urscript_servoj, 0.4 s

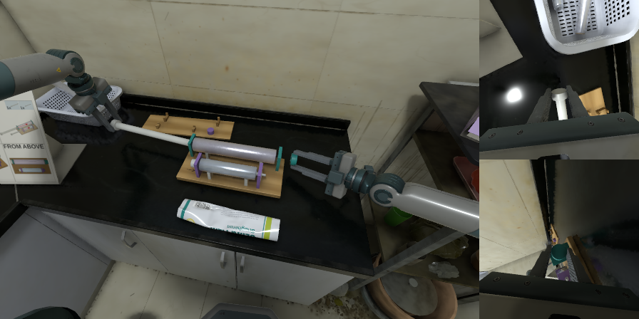R joints 51 58 -81 112 75 0 102, 618 -133 829, 55 80 -26, -50 6 -87, 39. L joints 92 54 -107 62 -82 67 -95, 732 552 834, 18 -2 -98, 96 -21 18, 38. Torso joints 643. Base. Head 6 49. Camera 133 8 1365, 66 7 -75, 10 -100 0
servoj([0.8848, 1.0185, -1.4162, 1.9485, 1.3124, 0.0038, 1.7852]) # right
rq_move(178) # right
servoj([1.6129, 0.9340, -1.8704, 1.0816, -1.4290, 1.1631, -1.6531]) # left
rq_move(179) # left
set_torso([0.643])
set_base([0.000, 0.000, 0.0000])
set_head([0.0991, 0.8466])

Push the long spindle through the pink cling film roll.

servoj([0.8864, 1.0175, -1.4186, 1.9464, 1.3133, 0.0040, 1.7855]) # right
rq_move(254) # right
servoj([1.6519, 1.0185, -1.9127, 1.2363, -1.4675, 1.1527, -1.4730]) # left
rq_move(255) # left
set_base([0.000, 0.000, 0.0001])
